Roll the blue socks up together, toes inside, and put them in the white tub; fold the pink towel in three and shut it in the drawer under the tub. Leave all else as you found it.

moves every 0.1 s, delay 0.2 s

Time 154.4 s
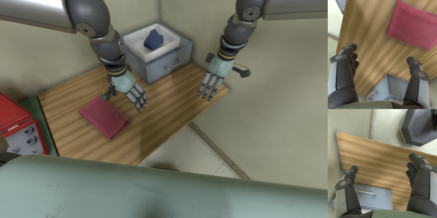C558 R553603347500600506447505415113t500433645i523564647m500563647r477565647e603507295 L465604328499600500410498543113t500567645i523437648m500435647r477436647e399506307

R490503517506488500500t500506500i500489500m500489500r500489500 L493508494501503502500t500493500i500510500m500511500r500511500
R490503517506488500500t500506500i500489500m500489500r500489500 L494507494501503502500t500493500i500511500m500511500r500511500
R491504517506488501500t500507500i500489500m500489500r500489500 L494508494501502501500t500493500i500511500m500511500r500511500
R491504517507488501500t500508499i500489500m500489500r500489500 L493508494501502501500t500493500i500511500m500511500r500511500
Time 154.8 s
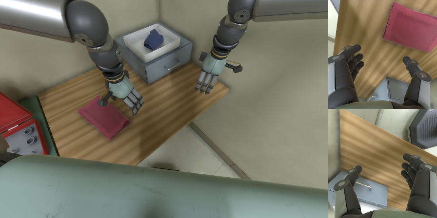C558 R548604355499599513462512408094t500441646i523553647m500553647r477553647e600508297 L463607326497600502411496546094t500559646i523444647m500447647r477448647e398508307

R490503516507487500500t500509499i500489500m500488500r500489500 L493508494501502502500t500492500i500511500m500511500r500511500
R490503517506487500500t500509500i500488500m500488500r500488500 L493507494501503502500t500491500i500511500m500505500r500505500
R490503517506488500500t500510500i500488500m500488500r500488500e492503506 L493508494t500490500i500505500m500505500r500504500
R490503516506488500500t500510500i500488500m500489500r500488500e493502505 L493508494501502501500t500490500i500504500
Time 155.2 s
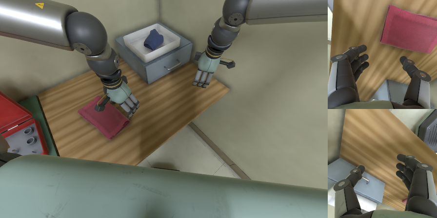C558 R543606364494597522482521404070t500450645i523539647m500538647r477538647e597510300 L459611324494600504413493549071t500550646i523459647m500462647r477462647e397510308

R490503517506488500500t500510500i500495500m500495500r500495500e494504505 L493508494501503501500t500490500
R491504517506488501500t500510500i500495500m500496500r500495500 L494508494501503502500t500497499i500505499m500504499r500504499
R490503517507488501500t500511500 L494508494i500501500m500501500r500501500
R490503517507488500500t500511500 L494507494501502501500t500498499
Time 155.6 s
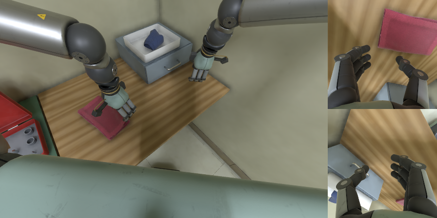C558 R539608372490595529500529404049t500461645i523528647m500527647r477527647e595511302 L456615322493600505416491553057t500540646i523464647m500465647r477464647e396512308

R491503517506488500500t500506499i500496499m500496499r500496499 L493507494501502501500t500497500i500499500m500499500e500501500
R490503517506488500500t500501500i500500499m500499500r500500499 L493508494501502502500m500499500e501501502
R491503517506488500500t500503500r500501500 L494508494501503502500
R491504517506488501500m500501500 L494508494501503501500
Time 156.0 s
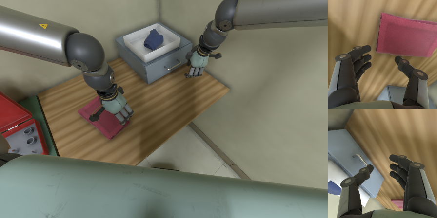C558 R535610380483592535518538409036t500471645i523524647m500524646r477524647e593514304 L453619320491599507417489555055t500538645i523465647m500466647r477465647e395513308

R490504517506488501500m500501500 L494507494501502501500
R490503517506488500500 L493508494501502502500
R491503516507488500500 L493508494501502502500
R491503517507488500500 L493508494501502501500
